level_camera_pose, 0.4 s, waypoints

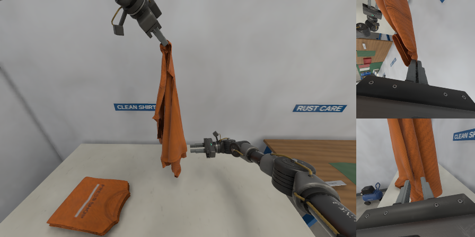R 82 512 538, -99 10 3, 3 -4 100, 27. L -53 -16 538, 46 62 64, -38 -51 77, 3. Base. Head 2 30. Camera 853, 0 50 87, 100 0 0
R520628384401510503503496600027 L487496384546562564462449577003 B500500500 E500500

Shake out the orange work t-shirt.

R519628383
